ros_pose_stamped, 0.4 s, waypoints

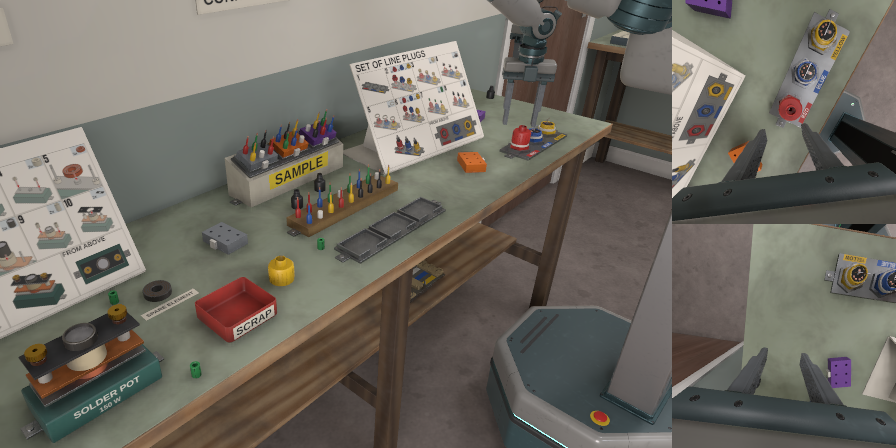R 577 -362 129, -1 0 -100, 0 100 0, 60. L 386 -11 107, 1 0 -100, -83 -55 -1, 64. Base. Camera -267 1393 651, 60 -61 -52, -72 -70 0
right_pose: {position: {x: 0.5774, y: -0.3619, z: 0.1291}, orientation: {x: 0.000, y: -1.000, z: -0.001, w: 0.004}}
right_gripper: {position: 0.0597}
left_pose: {position: {x: 0.3858, y: -0.0112, z: 0.1074}, orientation: {x: -0.881, y: 0.474, z: -0.004, w: 0.001}}
left_gripper: {position: 0.0641}
base: {forward: 0.0000, left: 0.0000, turn_left: 0.000}

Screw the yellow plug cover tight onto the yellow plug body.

right_pose: {position: {x: 0.5898, y: -0.3616, z: 0.1282}, orientation: {x: 0.000, y: -1.000, z: 0.000, w: 0.001}}
left_pose: {position: {x: 0.3705, y: 0.1076, z: 0.1046}, orientation: {x: -0.979, y: 0.201, z: -0.002, w: 0.001}}
left_gripper: {position: 0.0678}
